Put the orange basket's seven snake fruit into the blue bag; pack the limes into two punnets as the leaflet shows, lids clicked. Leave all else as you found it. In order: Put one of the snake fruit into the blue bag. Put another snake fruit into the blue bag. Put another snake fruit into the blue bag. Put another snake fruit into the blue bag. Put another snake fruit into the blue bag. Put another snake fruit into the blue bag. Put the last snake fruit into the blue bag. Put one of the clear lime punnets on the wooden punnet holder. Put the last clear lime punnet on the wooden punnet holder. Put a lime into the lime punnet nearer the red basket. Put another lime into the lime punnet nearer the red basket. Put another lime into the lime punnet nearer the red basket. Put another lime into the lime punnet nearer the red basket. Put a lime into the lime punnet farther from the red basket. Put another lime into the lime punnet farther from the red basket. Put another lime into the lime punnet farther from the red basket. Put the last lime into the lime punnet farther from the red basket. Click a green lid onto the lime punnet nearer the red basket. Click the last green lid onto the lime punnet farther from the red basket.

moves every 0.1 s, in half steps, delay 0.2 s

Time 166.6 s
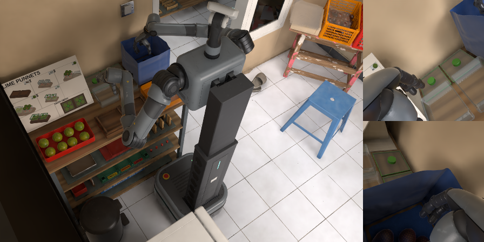C555 R473881644521595478407527527064t517507624i527587625m506587625r487540566e576824635 L429882573500600500559500419096t517513622i529394623m506393625r482393621e473845469

R557442455500462508500
R567460448500464508500
R573478444500462508500
R573498444500462506500
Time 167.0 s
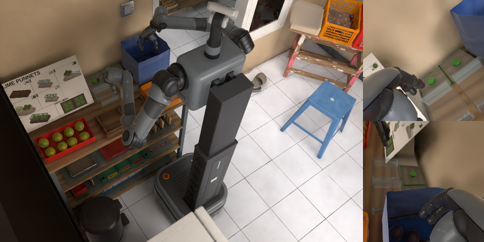C555 R484867636519597485402519501064t517507624i527587625m506587625r487540566e590822638 L429882573500600500559500419096t517513622i529394623m506393625r482393621e473845469

R573516444500464506500
R571528446498464508500
R569536448498462508500
R567546450500462508500
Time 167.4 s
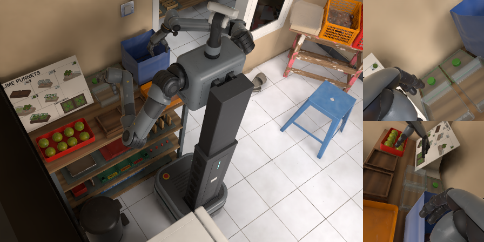C555 R500867624516598491404513474064t517507624i527587625m506587625r487540566e606824636 L429882573500600500559500419096t517513622i529394623m506393625r482393621e473845469

R563554452500464508500
R559560455500464508500
R555564459500464508500
R549570463500464508500
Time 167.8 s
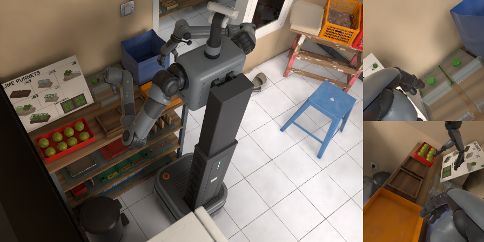C555 R514878613511599496415507448064t517507624i527587625m506587625r487540566e618826632 L429882573500600500559500419096t517513622i529394623m506393625r482393621e473845469

R543576467500464508500
R535578475502466508500e512510488
R528576481502468508500
R518560490500476506500
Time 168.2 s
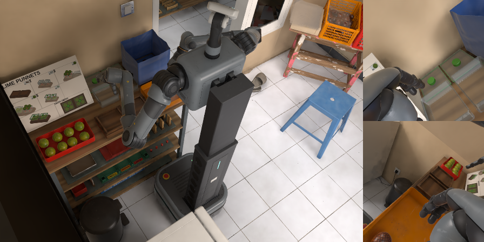C555 R524894605505600499432502427064t517507624i527587625m506587625r487540566e623828628 L429882573500600500559500419096t517513622i529394623m506393625r482393621e473845469

R508542496500484504500
R502522498500490502500
hold
hold
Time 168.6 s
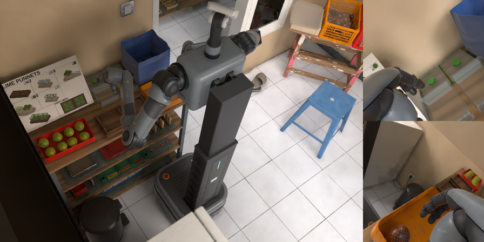C555 R527906603501600500445500417064t517507624i527587625m506587625r487540566e622831627 L429882573500600500559500419096t517513622i529394623m506393625r482393621e473845469

hold
hold
R500502498502496496500t500505500i500496500m500495500
R498506496502488492500
R496512492504480486500t500505500i500496500m500495500
